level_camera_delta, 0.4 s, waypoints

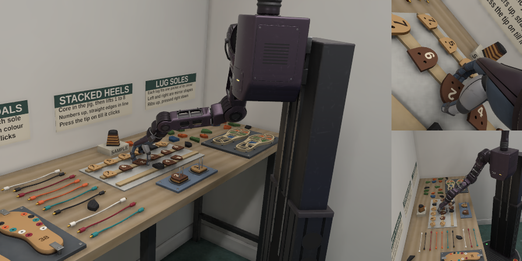R -188 579 1399, 0 100 0, -89 0 45, 50, tips 12 7 105, 20 69 105, 5 69 105, -9 34 54, -18 33 49. Base. Camera 601, 2 30 95, 100 -5 0

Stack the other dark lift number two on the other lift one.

R502486500500493500485t501513499i500493500m500493499r500500497l501500497 B500500500
